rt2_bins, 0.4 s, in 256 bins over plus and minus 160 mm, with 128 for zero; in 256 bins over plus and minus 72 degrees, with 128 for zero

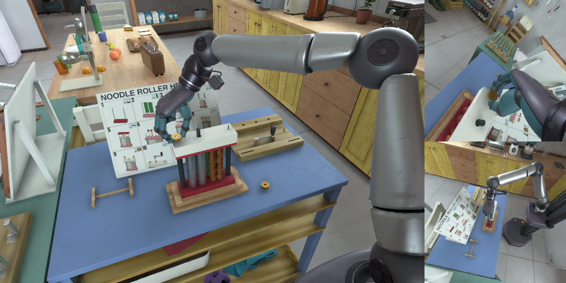R 535 279 245, 0 -1 -100, -7 100 -1, 20, tips 14 29 123, 24 65 125, 7 64 124, -10 40 61, -21 40 55. Base. Camera -16 361 645, 75 -25 -61, -34 -94 -3

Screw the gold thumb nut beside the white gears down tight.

0 128 127 127 128 128 54 241 128 128 128 128 128 128 128 128 128 128 129 125 127 128 126 128 128 128
